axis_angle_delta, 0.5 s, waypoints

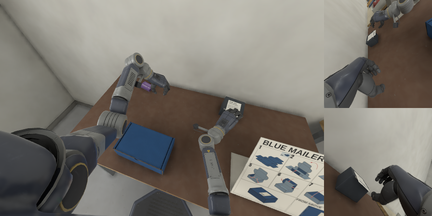R 602 -217 891, 64 -57 -52, 56 -11 82, 34, tips 15 22 124, 21 71 125, 4 71 126, -13 72 122, -28 74 109. L 629 198 927, 16 3 -99, -21 98 0, 35, tips 15 -22 124, 21 -72 125, 4 -72 125, -13 -73 121, -27 -75 109. Base. Camera 106 23 1481, 59 18 -79, 30 -96 0

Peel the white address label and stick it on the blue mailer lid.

right position: 4.6 -0.8 -2.9; rotation: -0.16 -0.98 0.08 9.0; gripper: 1.8; thumb: 0.0 0.7 0.0; index: 0.0 -0.9 0.0; middle: 0.0 -1.1 0.0; ring: 0.0 -0.9 0.0; little: 0.0 -0.9 0.0
left position: 0.0 0.0 0.0; gripper: 3.6; thumb: 0.0 0.0 0.0; index: 0.0 0.0 0.0; middle: 0.0 0.0 0.0; ring: 0.0 0.0 0.0; little: 0.0 0.0 0.0
base: 0.0 0.0 0.0
